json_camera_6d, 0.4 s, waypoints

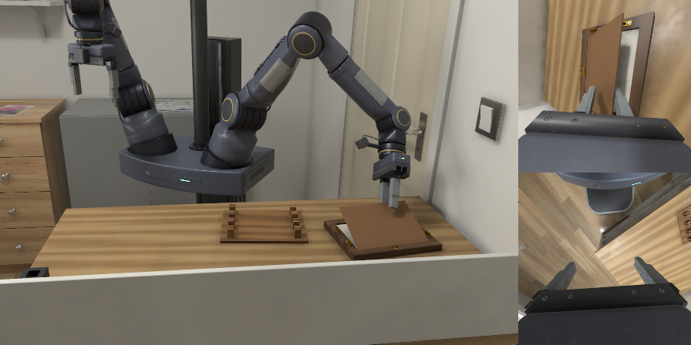R -423 -208 1202, -2 93 36, 92 16 -37, 110. L 321 81 1150, -13 95 -27, -22 24 95, 34. Base. Camera 547, 2 -94 -35
{"right": {"position": [-0.423, -0.208, 1.202], "rotation": [0.401, -0.320, 0.859, 0.916, 0.158, -0.369], "gripper": 0.110}, "left": {"position": [0.321, 0.081, 1.150], "rotation": [-0.967, -0.181, -0.182, -0.223, 0.239, 0.945], "gripper": 0.034}, "base": [0.000, 0.000, 0.000]}

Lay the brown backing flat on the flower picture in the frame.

{"right": {"position": [-0.423, -0.208, 1.202], "rotation": [0.401, -0.318, 0.859, 0.916, 0.158, -0.369], "gripper": 0.110}, "left": {"position": [0.316, 0.097, 1.175], "rotation": [-0.967, -0.180, -0.182, -0.222, 0.238, 0.945], "gripper": 0.034}, "base": [0.000, 0.000, 0.000]}
